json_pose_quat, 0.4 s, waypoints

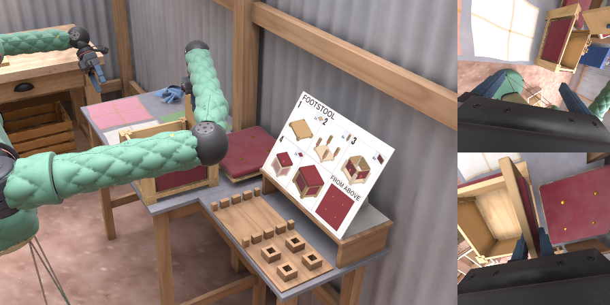R 793 59 257, -1 0 -100, 100 -5 -1, 21. L 550 437 251, 13 -64 -76, -1 -77 64, 110. Base. Camera 69 -1431 1103, 42 74 -53, 87 -49 1
{"right": {"position": [0.793, 0.059, 0.257], "rotation": [0.003, -0.726, -0.688, 0.003], "gripper": 0.021}, "left": {"position": [0.550, 0.437, 0.251], "rotation": [0.342, 0.937, 0.018, 0.064], "gripper": 0.110}, "base": [0.000, 0.000, 0.000]}

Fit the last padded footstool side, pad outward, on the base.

{"right": {"position": [0.792, 0.058, 0.251], "rotation": [0.001, -0.726, -0.688, 0.001], "gripper": 0.000}}
